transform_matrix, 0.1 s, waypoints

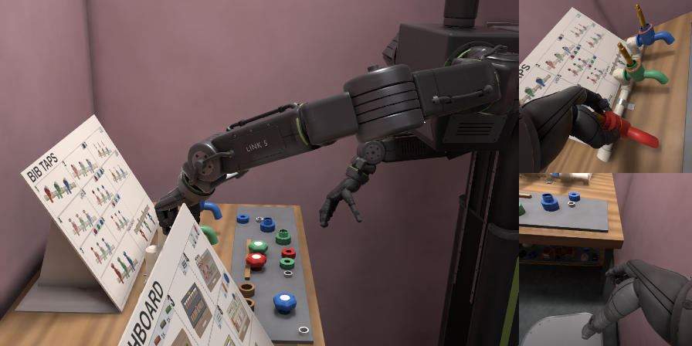R 207 -198 -24, -3 54 -84, 84 -44 -31, 81, tips 13 -10 103, 18 89 104, 3 90 105, -11 90 102, -24 88 86. L 612 169 120, -1 2 -100, -73 68 2, 28, tips 14 -18 104, 21 -58 105, 5 -59 104, -8 -35 48, -18 -35 43. Camera 573 1100 570, -11 -94 -33, -99 10 3
right matrix: 0.542 0.840 -0.027 0.207 0.715 -0.445 0.539 -0.198 0.441 -0.312 -0.842 -0.024; gripper: 0.081; thumb: 0.013 -0.010 0.103; index: 0.018 0.089 0.104; middle: 0.003 0.090 0.105; ring: -0.011 0.090 0.102; little: -0.024 0.088 0.086
left matrix: -0.683 -0.731 -0.013 0.612 -0.731 0.682 0.017 0.169 -0.004 0.021 -1.000 0.120; gripper: 0.028; thumb: 0.014 -0.018 0.104; index: 0.021 -0.058 0.105; middle: 0.005 -0.059 0.104; ring: -0.008 -0.035 0.048; little: -0.018 -0.035 0.043

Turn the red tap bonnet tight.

right matrix: 0.541 0.841 -0.028 0.207 0.717 -0.443 0.539 -0.197 0.440 -0.311 -0.842 -0.024
left matrix: -0.996 -0.088 0.000 0.614 -0.088 0.996 0.004 0.168 0.000 0.004 -1.000 0.121; gripper: 0.013; thumb: 0.014 -0.047 0.094; index: 0.018 -0.045 0.102; middle: 0.005 -0.049 0.101; ring: -0.008 -0.034 0.048
